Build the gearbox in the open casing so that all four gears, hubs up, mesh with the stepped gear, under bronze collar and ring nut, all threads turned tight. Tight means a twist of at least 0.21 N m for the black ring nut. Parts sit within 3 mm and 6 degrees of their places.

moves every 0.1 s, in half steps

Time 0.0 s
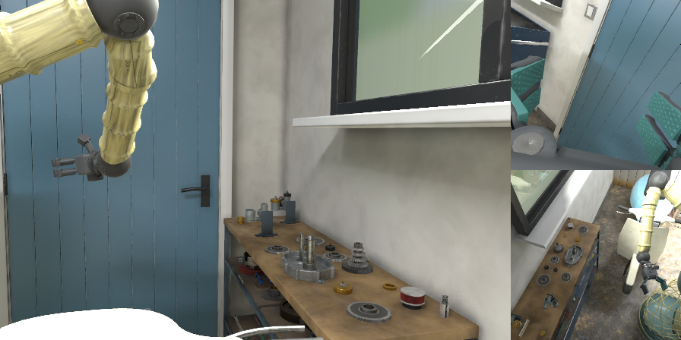C506 R367528552427511568567490574112e444449424

hold
B501500504
B503500515
B506500530
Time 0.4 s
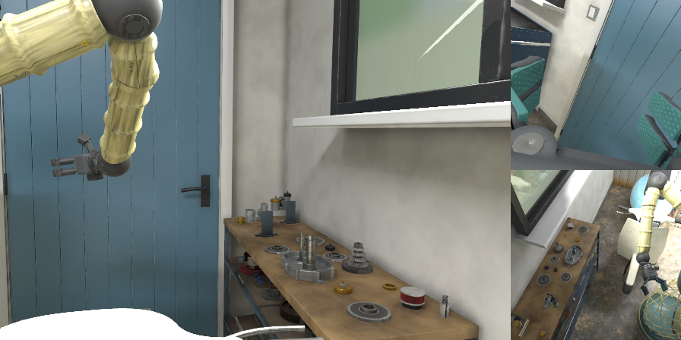C506 R366528553426511566566490575112e446449427

R499502504 B509500544
B511501555
B513501564
B514501568
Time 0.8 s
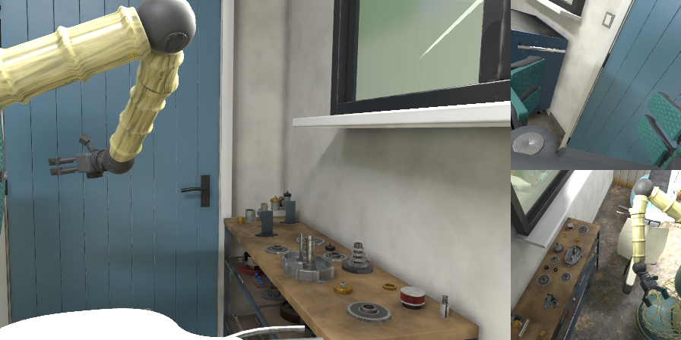C506 R355529567415511551551490586112e456450453

R499498502 B515501571
B515501571
R499500502 B514501567
B512501559
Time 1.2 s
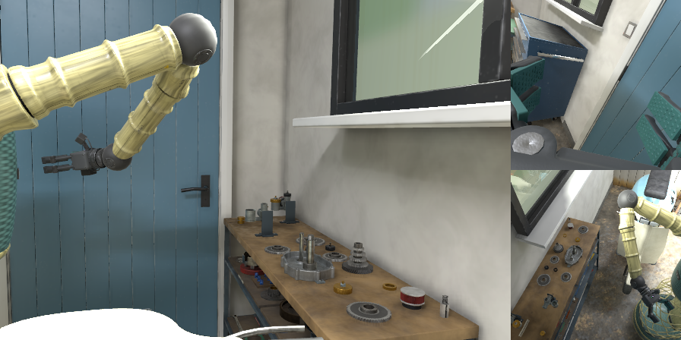C506 R341529579406511533532490594112e463450489

B510501549
B508500536
R501500498 B505500521
hold
